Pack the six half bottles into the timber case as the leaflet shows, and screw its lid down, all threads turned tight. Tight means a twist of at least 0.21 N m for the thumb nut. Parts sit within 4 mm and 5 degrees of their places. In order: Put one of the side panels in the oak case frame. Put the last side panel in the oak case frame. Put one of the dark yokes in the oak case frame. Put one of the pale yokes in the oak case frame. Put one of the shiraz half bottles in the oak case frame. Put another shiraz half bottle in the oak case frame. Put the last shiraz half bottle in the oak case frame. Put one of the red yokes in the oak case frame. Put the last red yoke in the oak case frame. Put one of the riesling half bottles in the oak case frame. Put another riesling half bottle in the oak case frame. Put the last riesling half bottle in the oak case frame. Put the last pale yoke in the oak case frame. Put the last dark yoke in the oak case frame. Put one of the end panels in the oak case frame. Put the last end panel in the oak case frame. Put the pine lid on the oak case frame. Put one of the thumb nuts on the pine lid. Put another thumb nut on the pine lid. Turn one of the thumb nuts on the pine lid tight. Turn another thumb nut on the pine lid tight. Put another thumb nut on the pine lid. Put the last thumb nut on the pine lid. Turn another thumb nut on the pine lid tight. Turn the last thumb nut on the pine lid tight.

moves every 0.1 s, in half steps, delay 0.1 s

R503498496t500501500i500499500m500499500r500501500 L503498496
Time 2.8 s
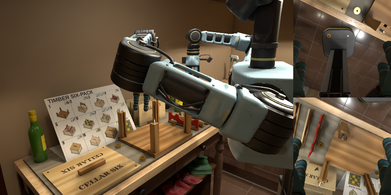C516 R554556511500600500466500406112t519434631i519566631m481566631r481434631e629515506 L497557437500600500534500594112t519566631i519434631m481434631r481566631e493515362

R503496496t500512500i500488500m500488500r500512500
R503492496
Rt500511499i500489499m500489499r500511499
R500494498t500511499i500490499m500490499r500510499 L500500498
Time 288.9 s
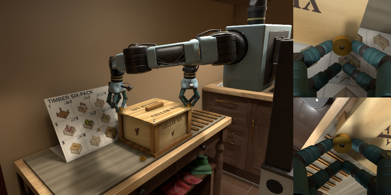C516 R552584516503600508404501526021t518482630i519519631m481506627r481493627e604521566 L459584508494600506430500428021t519518631i519481631m481493628r481507628e491519434

R522498485502654500500 L525498510500658500500e501496504
R519498483502654500500 L528496504500658500500
R515498480500654500500 L528498500500658500500
R509498479500652500500 L527498494500658500500
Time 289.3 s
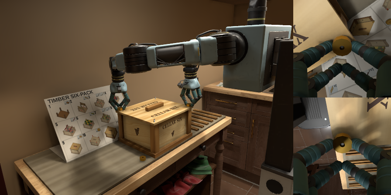C516 R554584514507600505444500583021t518482631i519519631m481506627r481493627e604524566 L462584509499600508400500493021t519518631i519481631m481493627r481507627e491518434

R506498477500652500500 L526496490500658500500
R501498478500652500500 L522496485500658500500
R497498479500654500500 L519496483500658500500
R493498481500654500500 L515498480500658500500
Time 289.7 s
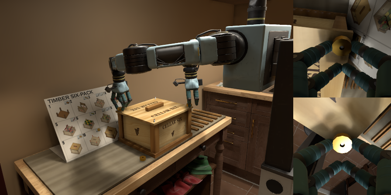C516 R555584510508600497531500595021t518482631i519519631m481506627r481493627e605528565 L466584508506600505436500577021t518518631i519481631m481493627r481507627e491519434

R490498482500654500500 L511498477500658500500
R486498486500652500500e505530493 L506496477500658500500
R483498491500652500500 L500496476500658500500
R482498495502652500500 L495496477500658500500
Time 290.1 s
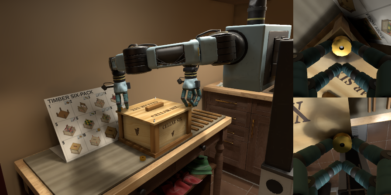C516 R553584508505600492586500551021t518482631i519519631m481506627r481493627e606531565 L467584505508600500504500600021t518518631i519481631m481493627r481507627e491519434

R482498499502654500500 L491496478500658500500e499488510
R483498504500654500500 L487496482500656502500e499490508
R483498508500654500500 L484496487500656502500e499490510
R486498512500654500500 L481496491500658502500
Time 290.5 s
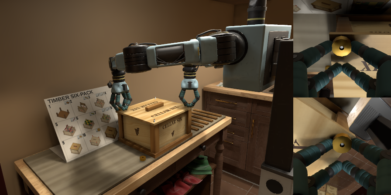C516 R549584507498600492596500473021t518482631i519519631m481506627r481493627e606535563 L465584501505600494577500564021t518518631i519481631m481493627r481507627e491517434

R488498514500654500500 L481496495500658500500t500490497i499515494
R491498517500654500500 L480496501498658500500
R495498519500652500500 L481496505498658500500
R501498520500652500500 L482496511500658502500
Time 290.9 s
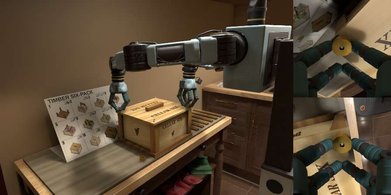C516 R546584509493600496546500411021t518482631i519519631m481506627r481493627e607540562 L462584500499600492599500486021t518518631i519481631m481493627r481507627e491517434

R505498521500646500500 L486496514500650500500
R506498515502608500500 L490496511500610500500
R505498509502564500500 L497496508500566500500
hold
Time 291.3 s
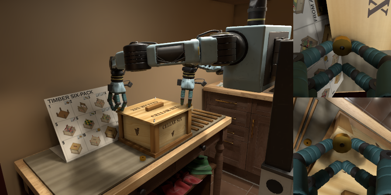C516 R546584513492600502472500404021t518482631i519519631m481506627r481493627e608544560 L459584502493600495560500420021t519518631i519481631m481493627r481507627e491517434

R504498501500510500500 Li499514495
Li499514495
Li499514495
Rt500507498i499489496m500497499r500503499 Lt500492497i499511496m500502499r500498499
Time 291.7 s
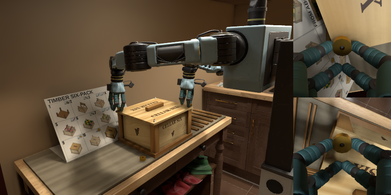C516 R546584513492600503461500408021t518482631i519519631m481506627r481493627e608544560 L458584502493600495549500413021t519518631i519481631m481493627r481507627e491517435

R502498500500498500500t500502499i500496499m500499500r500501500 L502496498502496500500t500497499i500504499m500501500r500499500
R502498498500496500500t500499500i500501500m500501500r500499500 L502496498502494500500t500501500i500499500m500499500r500501500
R502498498500486500500t500497500i500503500m500503500r500497500 L504498499502486500500t500503500i500497500m500497500r500503500
R503498496500472500500t500495500i500505500m500505500r500495500 L507498497500472500500t500505500i500495500m500495500r500505500
R501498490500438500500t500494500i500506500m500512502r500488502 L509498493500436500500t500506500i500493500m500488502r500512502
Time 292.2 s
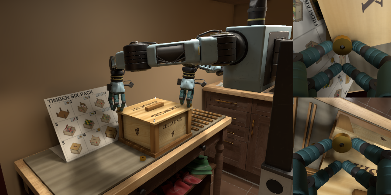C516 R546584513492600503464500407026t518479631i519521631m481508627r481491627e608544560 L458584502493600496553500415026t519521631i519479631m481491628r481509628e491517434

R500498486500402500500t500498500i500503500m500513503r500488503 L514498490500398500500t500503500i500497500m500487503r500512503
R503498480500374502500m500511503r500489503 L520498489500370500500m500489503r500511503
R507498479500358500500i500499500m500507502 L524498489500356500500t500499500i500501500e501500504
R511500479500354500500r500496501 L526498492500350500500m500496501r500504501e501500504
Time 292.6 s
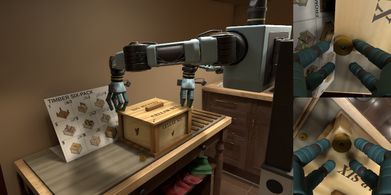C516 R546584511492600500504500400033t518475631i519525631m481520630r481480630e607542561 L460584501495600494583500444034t519525631i519475631m481480630r481520630e491517434

R513498482500352500500e497476508 L525498496500348500500e499498506
R517500484498352500500 L524498502500348500500
R520498487498352500500m500501500r500499500 L523498506500348500500r500501500
R524498491498352500500 L523498511500346500500
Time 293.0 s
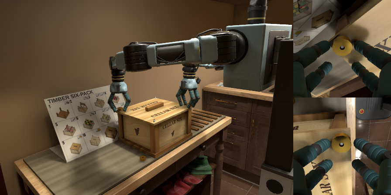C516 R547584508495600494573500432032t518476631i519524631m481523631r481477631e607537562 L463584500501600492598500520033t519525631i519475631m481476631r481523631e491517434

R525498494500352502500 L520498515500346500500
R524498500500350502500 L518498517500346500500
R526500502500350502500 L513498518500348500500
R523498507500350500500 L509498520500348500500
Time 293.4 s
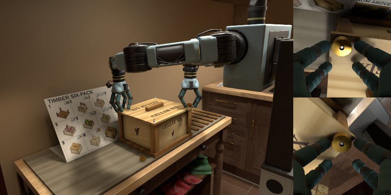C516 R551584507500600492600500504032t518476631i519524631m481524631r481476631e606534564 L466584503507600496553500585033t519524631i519475631m481476631r481524631e491518434

R523500511500352500500 L505498523502348500500
R518498515500352500500 L501498522502348500500
R515500518500352500500 L495498521502348500500
R513498520500352500500 L491498517500348500500e499494506
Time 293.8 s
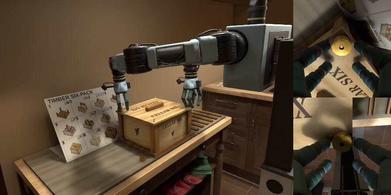C516 R554584508506600494567500574032t518476631i519524631m481524631r481476631e605530565 L466584506508600502475500597033t519524631i519475631m481476631r481524631e491519434

R509498522500352500500 L488498514500346500500e502494502
R505498521500352500500 L486496512500346500500
R499498522500352500500 L482496510502346500500
R495500519500350500500 L481498503502348500500
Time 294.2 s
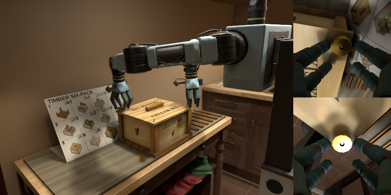C516 R555584512508600500495500600032t518476631i519524631m481524631r481476631e605526565 L464584509504600507412500548033t519524631i519476631m481476631r481524631e491518434

R491500519500350500500 L482500499502348500500
R487500516500350500500 L482498495502348500500
R486498512500352500500 L483498491502348500500
R485498508500352500500 L486498486500348500500
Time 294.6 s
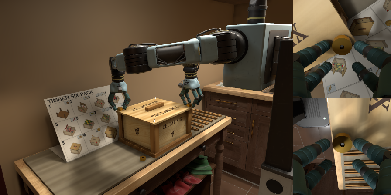C516 R553584515505600506419500558032t518476631i519524631m481524631r481476631e604521566 L460584509496600508408500460033t519524631i519476631m481476631r481524631e491518434

R483498506500352500500e498488502 L489498482500346500500
R482500499500352500500 L493498481500346500500e501494504
R482500497500358500500 L495498479502354500500
R486498496500394502500 L498496486502392500500
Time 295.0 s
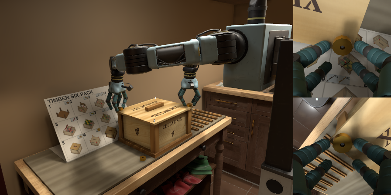C516 R550584516500600508400500493032t518476631i519524631m481524631r481476631e603519566 L458584507492600503457500410033t519524631i519476631m481476631r481524631e491519434

L501498490
L503498496500472500500
hold
R504500501500498500500
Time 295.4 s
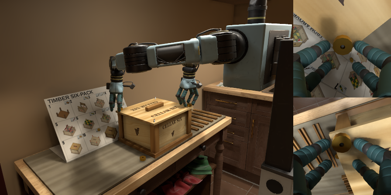C516 R548584515496600507413500450032t518476631i519524631m481524631r481476631e603517566 L458584505491600500502500400033t519524631i519476631m481476631r481524631e491518434

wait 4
L504496499
hold
hold
hold
R502498498500502500500t500506500i500495500m500495500r500505500 L506498501500502500500t500494500i500505500m500505500r500495500
R504500501502504500500t500510500 L506500501500506500500i500510500
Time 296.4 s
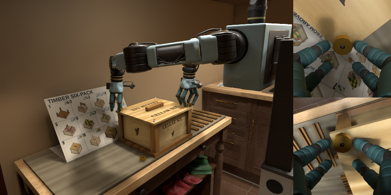C516 R548584515496600507414500449032t518476631i519524631m481524631r481476631e603517566 L458584505491600500503500400033t519524631i519476631m481476631r481524631e491518434

R504500501502510500500t500505500i500495500m500495500r500505500 L506500501500510500500t500494500i500504500m500505500r500495500
R506500501502518500500t500499500i500495500m500495500r500505500 L504500503500518500500t500500499i500499500m500505500r500495500
R508500501500542500500i500499500m500495500r500505500 L503500507500542500500t500500499i500499500m500505500r500495500
R512500504500570500500t500504499i500496499m500498499r500502499 L504498511500570500500t500496499i500504499m500502499r500498499
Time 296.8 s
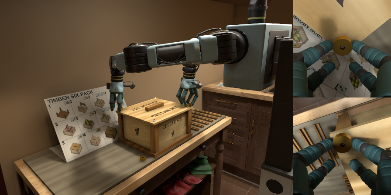C516 R548584515496600508412500453023t518481631i519520632m481519631r481482631e603517566 L458584505492600500499500400025t519521632i519479631m481482631r481519631e491518434

R518500503500604502500t500510497i500490496m500492497r500508497 L508498515500604502500t500491498i500512497m500508497r500492497
R524498502500628502500t501514495i500483493m500486494r500514494 L513498518500630502500t500487496i500518494m500514494r500486494
R525498498500642502500t501514495i500481493m500485494r500515494 L518498517500646502500t500486495i500519492m500515493r500485493
R523498493500650500500t500514495i500480492 L520498515500654500500t500486495m500511495r500489495
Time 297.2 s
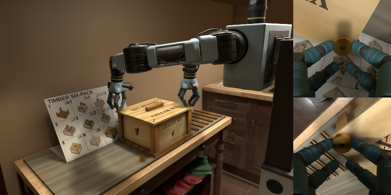C516 R551584516500600509400500506021t518482631i519519631m481508627r481492627e603520566 L459584507493600505446500416021t519519631i519482631m481493627r481508627e491518434

R522498489500652500500r500506497 L523498511500656500500i500518493m500506497r500494497
R520498485500654500500 L525498508500658500500
R517498482500654500500 L528496504500658500500
R513498480500654500500 L528496500500658500500
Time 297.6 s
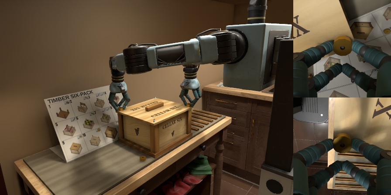C516 R554584514506600506435500576020t518482631i519519631m481506627r481494627e604523565 L462584509498600508401500483020t519519631i519482631m481494627r481506627e491519434

R509498479500654500500 L527496494500658500500
R505498479500652500500 L526498490500658500500e499494508
R501498478500654502500 L522498485500658500500
R497498479500654502500 L519496483500658500500
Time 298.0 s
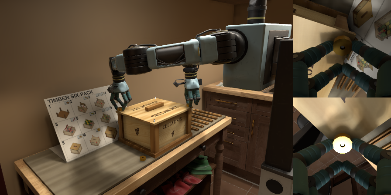C516 R555584511509600500501500600020t518482631i519519631m481506627r481494627e605526565 L465584508504600507415500553020t519519631i519482631m481494627r481506627e491519434

R493498481500654502500 L515496480500658500500
R489498482500654500500 L511496477500658500500
R486498486500652500500 L506496477500658500500
R483498489500654500500 L502496476500658500500
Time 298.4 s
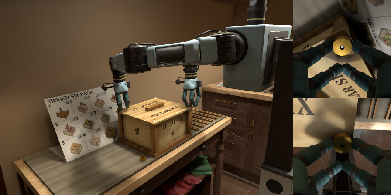C516 R553584508505600493580500560020t518482631i519519631m481506627r481494627e606531564 L467584505508600501494500600020t519518631i519482631m481494627r481506627e491518434

R483498493500654500500e505530491 L495498477500658500500
R482498497500650500500 L491498480500652502500
R508498499500468500500 L506498503500466500500
hold
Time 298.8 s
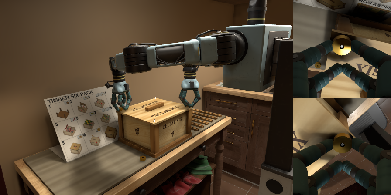C516 R550584507500600492600500493021t518482631i519519631m481506627r481494627e606535563 L466584502507600495561500579020t519518631i519481631m481494627r481506627e491518434

hold
Li501520492
hold
L504498499500502500500
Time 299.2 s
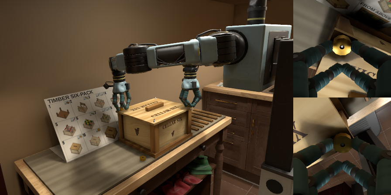C516 R551584507502600492597500525020t518483631i519519631m481506627r481494627e606533564 L467584503508600497533500594020t519518631i519481631m481494627r481506627e491518434

L503498496500524500500
L501498492500552500500
L498498488500590500500
L492498485500622500500
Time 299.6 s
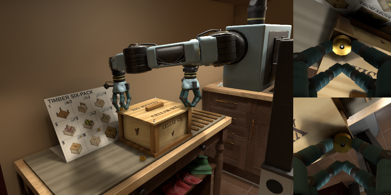C516 R552584507503600492596500527020t518483631i519519631m481506627r481494627e606533564 L467584503508600496540500591020t519518631i519481631m481494627r481506627e491518434

L488498486500642500500
L484496487500650502500
L483496491500654500500
L481498495500656500500
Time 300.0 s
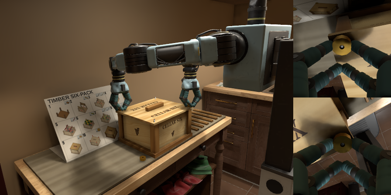C516 R552584507503600492596500527020t518483631i519519631m481506627r481494627e606533564 L464584501504600492589500546020t519518631i519481631m481494627r481506627e491518434

L482498501500656500500
L504498499500500500500
Li501521492
Li501519492
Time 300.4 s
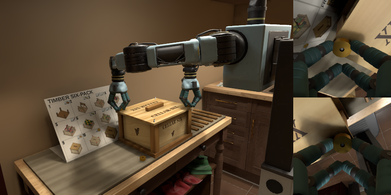C516 R552584507503600492596500527020t518482631i519519631m481506627r481494627e606533564 L462584501498600492598500478019t520518630i519482631m481494627r481506627e491518435

Lt499488496i501519492
Li502519492
L505496497500500500500i502519492
Lt500489496i502520492
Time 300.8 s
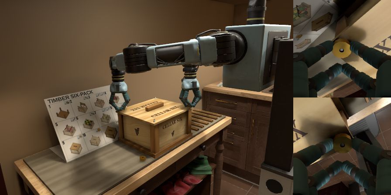C516 R552584507503600492596500527020t518483631i519519631m481506627r481494627e606533564 L463584501501600492600500506019t518517630i519482631m481494627r481506627e491518434

Li501520492
Li501520492
Li501520492
Rt500507498i500488496m500497499r500503499 L505498493500496500500t500494498i501511496m500503499r500497499
R504498499500498500500t500501500i500499500m500499500r500501500 L504498488500492500500t500499500i500501500m500501500r500499500
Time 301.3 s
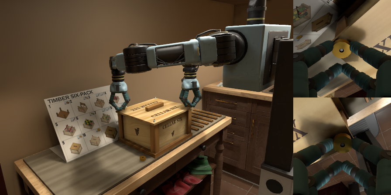C516 R552584507503600492596500527020t518483631i519519631m481506627r481494627e606533564 L463584502500600492600500504019t518517630i519482631m481494627r481506627e491518435

R504498499500496502500t500498500i500502500m500502500r500498500 L504498488498488500500t500502500i500498500m500498500r500502500
Rt500496500i500504500m500504500r500496500 L506498489498486500500t500504500i500497500m500496500r500504500
Rt500493499i500507499m500511501r500489501 L507498493498470500500t500507499i500494499m500489501r500511501
R502498498500498500500t500493500m500514503r500486503 L512498500500438502500t500508500i500494499m500487503r500513503
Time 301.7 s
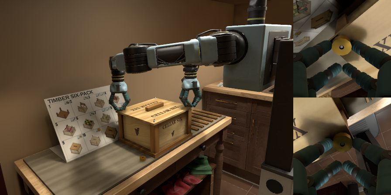C516 R552584507502600492596500528027t518479631i519522631m481509627r481491627e606533564 L463584500501600492600500509027t518521631i519478632m481491627r481509627e491518434

Rt500497500i500502500m500513503r500487503 L516500504500406502500t500504500i500497499m500487503r500512503
Rm500509502r500491502 L519500509500384500500t500501501r500509503
L519500509500392500500i500501500m500494501
Rm500503501r500497501 L513498506500426500500r500504501
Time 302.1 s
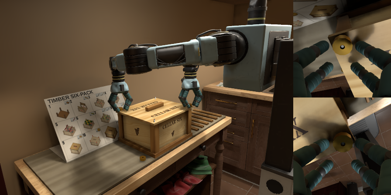C516 R552584507502600492596500529035t518474631i519526631m481523630r481477630e606533564 L465584501504600493585500553036t518526631i519474631m481478630r481522630e491519434

L510498501500460500500m500498501
hold
Rr500499500
hold
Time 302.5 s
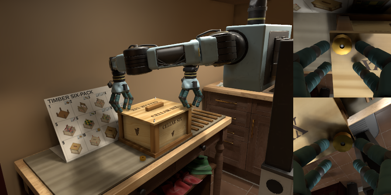C516 R552584507502600492596500529035t518475631i519525631m481525631r481475631e606533564 L466584501506600494569500572035t518526631i519474631m481475631r481525631e491519434

L502498500
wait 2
R504500501500502500500t500510500i500489500m500489500r500510500 L502496500500502500500t500489500i500510500m500511500r500489500
R506500501500504500500t500503500i500495499m500495499r500505499 L502496500500504502500t500496499i500504499m500505499r500495499
Rt500509497i500485495m500485495r500515495 Lt500490497i500515496m500515496r500485496
